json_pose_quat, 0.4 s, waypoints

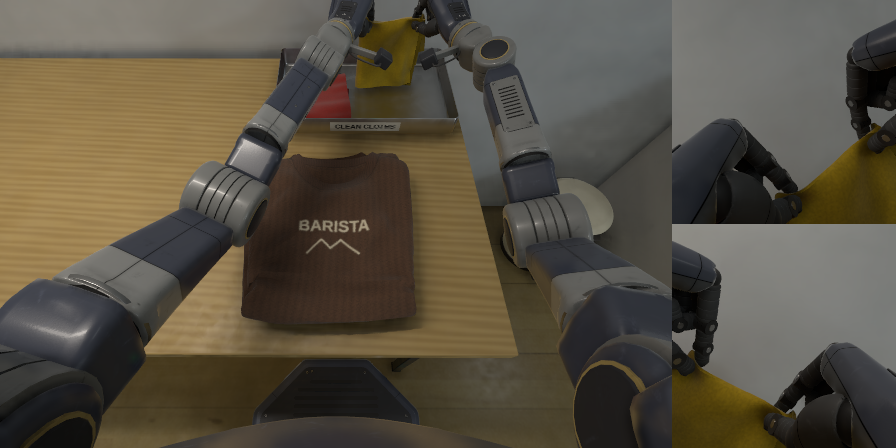R 827 -175 976, 72 30 -63, 62 16 77, 0, tips 20 41 124, 16 55 126, 6 45 63, -10 42 56, -22 42 51. L 828 -72 977, 71 -32 -63, -60 18 -78, 0, tips 15 -37 124, 17 -52 126, 6 -45 63, -10 -43 56, -22 -42 51. Base. Head 0 60. Camera 102 -1 1374, 49 0 -87, 0 -100 0
{"right": {"position": [0.827, -0.175, 0.976], "rotation": [0.222, 0.534, 0.729, 0.367], "gripper": 0.000, "thumb": [0.020, 0.041, 0.124], "index": [0.016, 0.055, 0.126], "middle": [0.006, 0.045, 0.063], "ring": [-0.010, 0.042, 0.056], "little": [-0.022, 0.042, 0.051]}, "left": {"position": [0.828, -0.072, 0.977], "rotation": [0.220, -0.520, 0.737, -0.370], "gripper": 0.000, "thumb": [0.015, -0.037, 0.124], "index": [0.017, -0.052, 0.126], "middle": [0.006, -0.045, 0.063], "ring": [-0.010, -0.043, 0.056], "little": [-0.022, -0.042, 0.051]}, "base": [0.000, 0.000, 0.000], "head": [0.000, 1.050]}

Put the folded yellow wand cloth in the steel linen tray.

{"right": {"position": [0.731, -0.175, 0.910], "rotation": [0.128, 0.577, 0.750, 0.298], "thumb": [0.021, 0.076, 0.104], "index": [0.024, 0.018, 0.103], "ring": [-0.011, 0.043, 0.056], "little": [-0.021, 0.041, 0.051]}, "left": {"position": [0.731, -0.071, 0.911], "rotation": [0.130, -0.563, 0.758, -0.303], "thumb": [0.020, -0.075, 0.104], "index": [0.025, -0.013, 0.101], "little": [-0.021, -0.041, 0.051]}, "head": [-0.001, 1.051]}
